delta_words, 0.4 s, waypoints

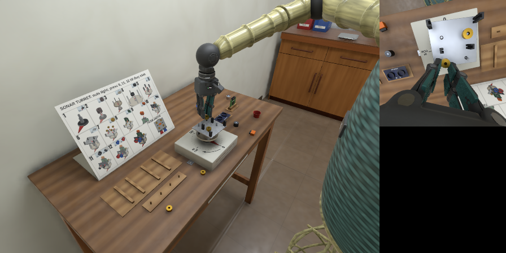R 62 496 776, -1 100 -7, -92 -4 -40, 18. Base. Camera 648, 0 59 81, 100 0 0

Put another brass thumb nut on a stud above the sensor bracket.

R right 1 down 10 tipaway 0 close 18
